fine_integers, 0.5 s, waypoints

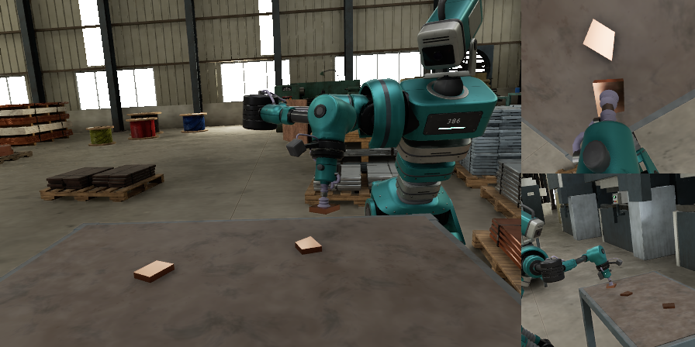R 410 -387 903, 26 -14 -96, -56 -83 -3, 0. Camera 1122 -508 1127, -98 1 -20, 2 100 -5
40971,-38738,90338,29157,-8966,4521,0

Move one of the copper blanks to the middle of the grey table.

47818,-50996,90230,28311,-10831,4497,0
